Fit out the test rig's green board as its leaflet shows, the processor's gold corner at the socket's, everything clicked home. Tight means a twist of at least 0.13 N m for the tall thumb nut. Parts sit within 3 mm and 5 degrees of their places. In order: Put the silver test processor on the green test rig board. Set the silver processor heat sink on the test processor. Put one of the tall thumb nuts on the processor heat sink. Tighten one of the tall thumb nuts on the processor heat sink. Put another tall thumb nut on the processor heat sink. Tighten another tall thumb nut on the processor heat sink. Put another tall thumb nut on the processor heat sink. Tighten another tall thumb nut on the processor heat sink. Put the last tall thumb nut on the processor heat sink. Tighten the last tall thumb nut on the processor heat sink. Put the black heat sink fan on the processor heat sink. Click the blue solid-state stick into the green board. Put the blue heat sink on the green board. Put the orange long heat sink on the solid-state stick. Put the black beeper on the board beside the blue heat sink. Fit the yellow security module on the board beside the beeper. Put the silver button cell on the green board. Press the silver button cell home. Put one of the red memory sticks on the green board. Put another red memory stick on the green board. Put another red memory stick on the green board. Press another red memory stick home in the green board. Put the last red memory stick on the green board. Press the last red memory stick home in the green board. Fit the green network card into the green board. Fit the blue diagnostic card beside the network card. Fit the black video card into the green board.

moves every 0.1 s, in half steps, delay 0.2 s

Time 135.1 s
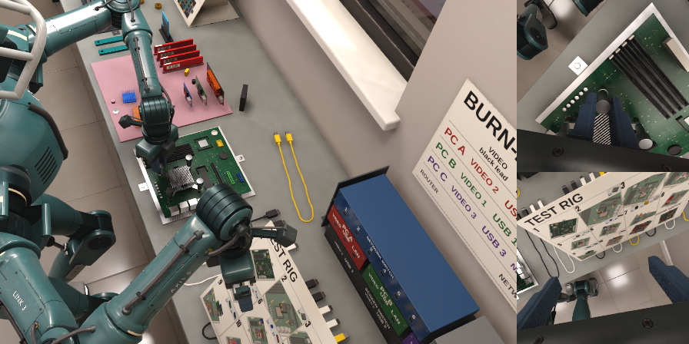C553 R519704346517599504523500403110e460689304 L469776454500600500563500578017e442703522

hold
hold
L501502502500450500510e502494496
L501502502500400500508
L500500500500376500500
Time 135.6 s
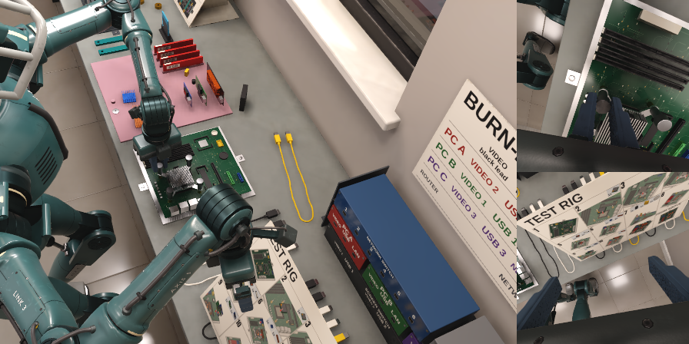C553 R519704346516599504523500403110e460689304 L469776454500600500585500553017e441704522

L500500500500374500500e500502500
L500500500502374499500
L500500500502374499500
L499500498500376500500e502500499
L500500500500376500500
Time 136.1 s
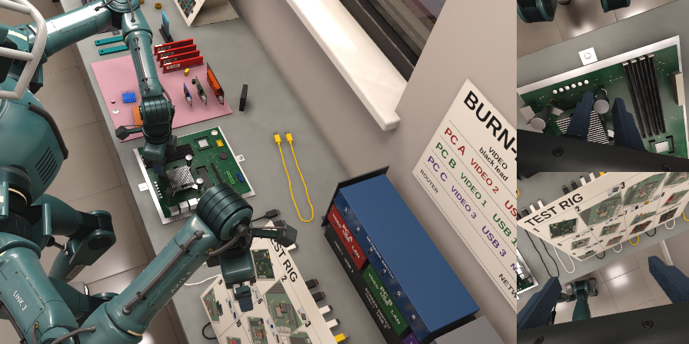C553 R519704346516599504523500403110e460689304 L469776454500600500500500600025e442704522

L500500500500376500500
L500500500500374500500e498502501
L500500500500374500500
L500500500500376500500
L500498500500376500500e500500500
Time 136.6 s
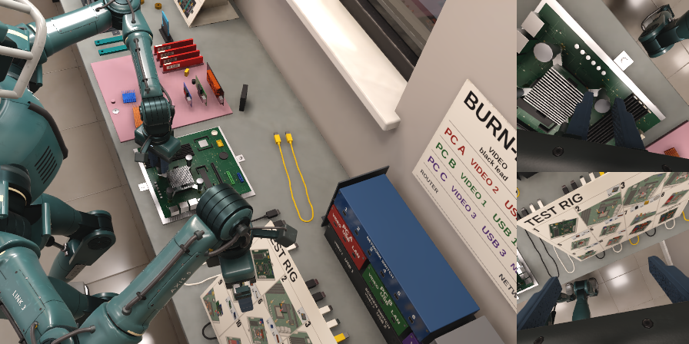C553 R519704346517599504523500403110e460689304 L469776454500600500410500544025e442704522

L500500500500374500500
L499500498500374500500
L500502500500376500500e500502500
L500500500500376500500
L500500500500376500500
